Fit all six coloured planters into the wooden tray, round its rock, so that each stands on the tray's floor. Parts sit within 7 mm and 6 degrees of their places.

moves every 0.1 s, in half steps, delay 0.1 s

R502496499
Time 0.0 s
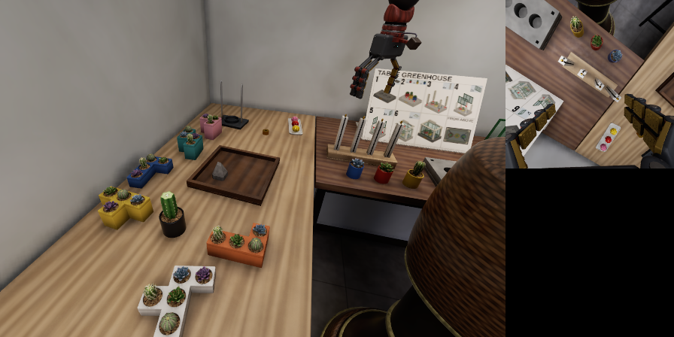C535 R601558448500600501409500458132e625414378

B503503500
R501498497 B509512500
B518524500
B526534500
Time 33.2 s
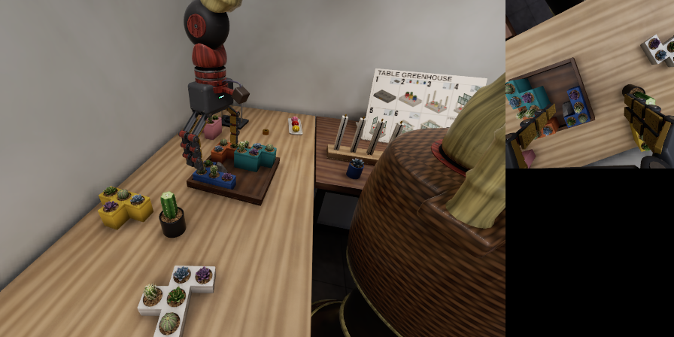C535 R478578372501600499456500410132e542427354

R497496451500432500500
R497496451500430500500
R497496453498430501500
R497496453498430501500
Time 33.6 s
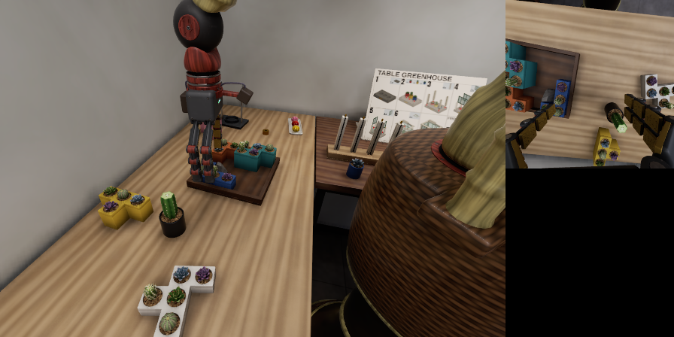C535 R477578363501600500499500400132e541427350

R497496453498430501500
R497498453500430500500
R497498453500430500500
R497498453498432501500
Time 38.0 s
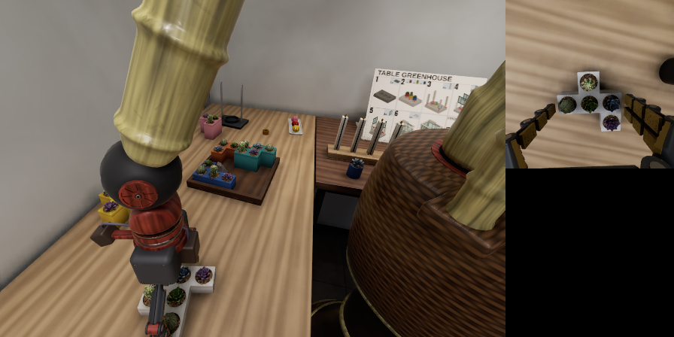C535 R470610302499600500499500600132e523450315

R502502499
R502500499
hold
hold
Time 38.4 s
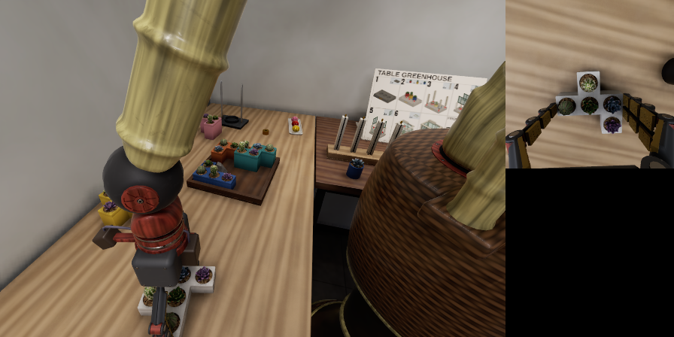C535 R470611302499600500499500600124e523451315

R502476499
R502450499501502502500
R500424506499506503500
R506412519500510500500
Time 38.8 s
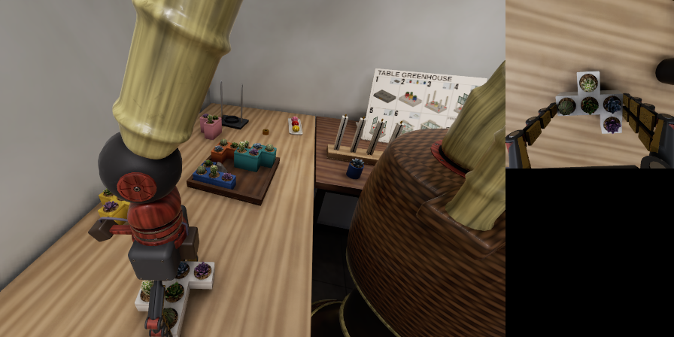C535 R470603302498600500500500600124e527445316

R508408544500522500500
R508408569500534500500
R509414594499548498500
R511422610501556497500
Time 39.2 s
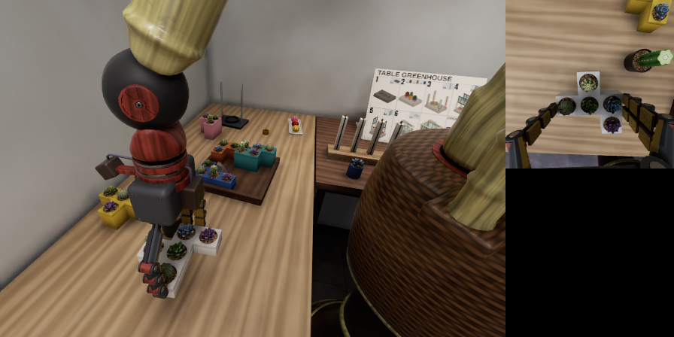C535 R471585315498600499523502597124e535432325

R512440616501558497500
R513458618502558499500
R513474618502560499500
R513484618502560499500
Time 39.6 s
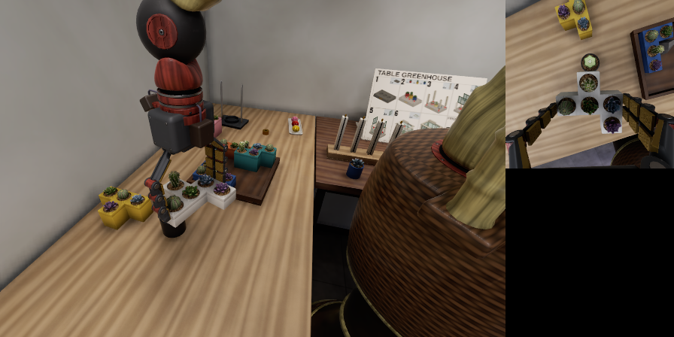C535 R473576337498600499557502582124e540426335

R513492618502560499500
R513498618502560499500
R513504618502562499500
R513506618502562499500
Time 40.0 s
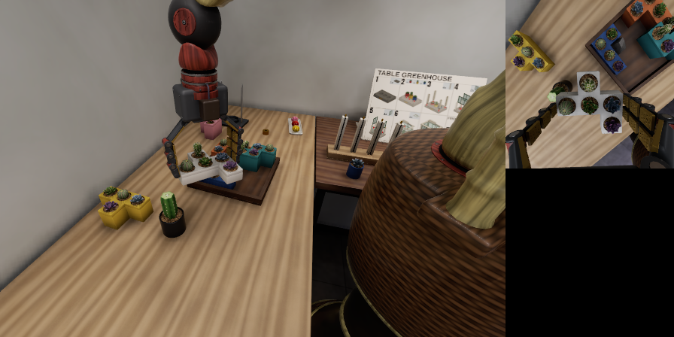C535 R475576361499600499586502551124e542426347

R513510618502560499500
R513512618502560499500
R511512618504560499500
R512512616504558499500
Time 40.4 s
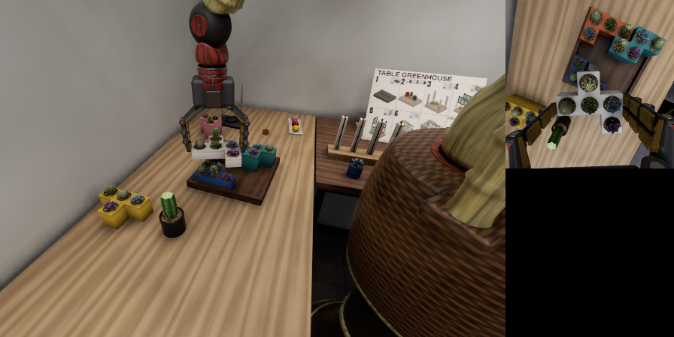C535 R478579386499600499600501509124e542429360

R512512601502552499500
R511512585502544499500
R508508558503530501500
R505504534503516501500
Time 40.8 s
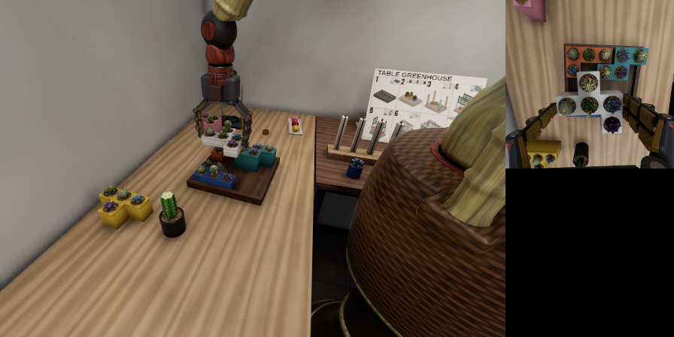C535 R479582406499600499597500474124e541434372

R504500511502508499500
hold
R502494499
hold
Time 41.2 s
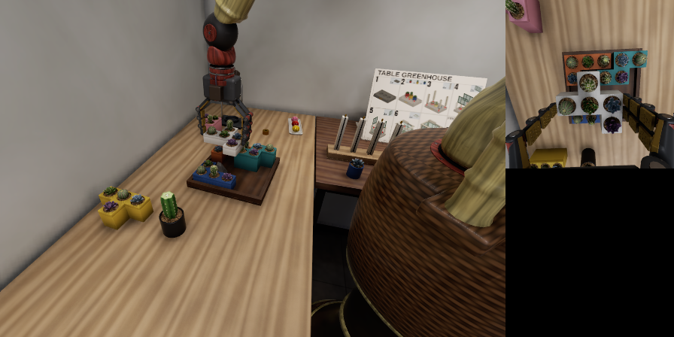C535 R479583408499600500595501469124e541435374

R503496501
R502500499
R502508499
R502518499
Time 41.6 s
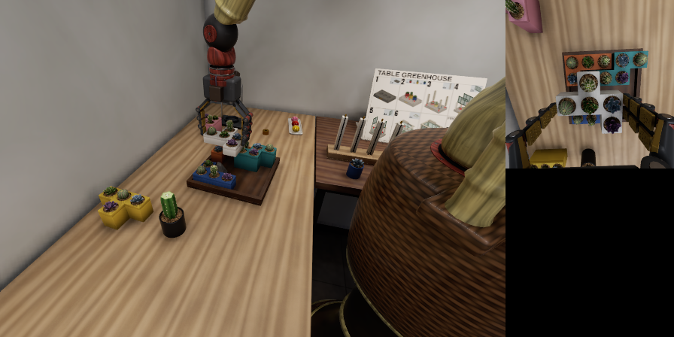C535 R479585409499600500595501469124e540436374

R504524499
R503530497
R504534499
R504536499
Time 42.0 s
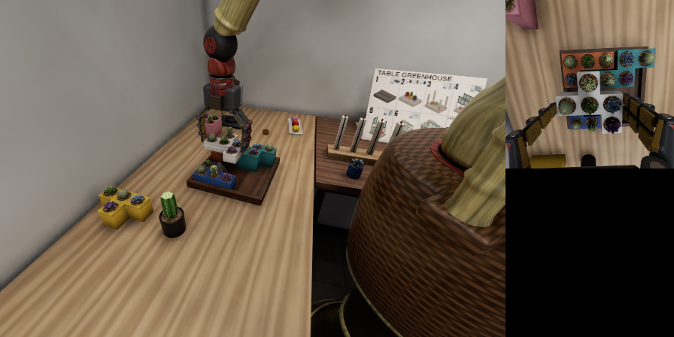C535 R479592409500600500595500469124e537441376

R504536499
R502534499
R503536497
R503536497
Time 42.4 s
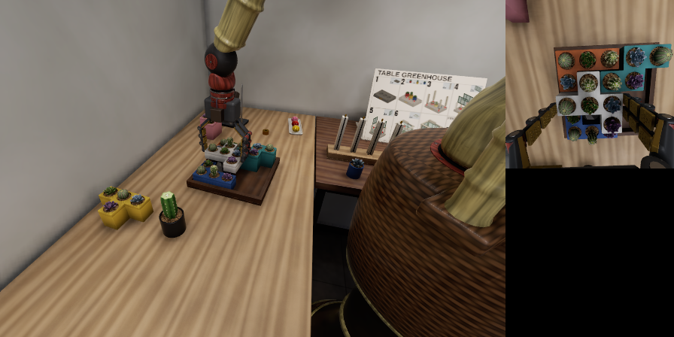C535 R479601409500600500595500469124e534446378

R504534499
R502528499
R504522499
R504512499
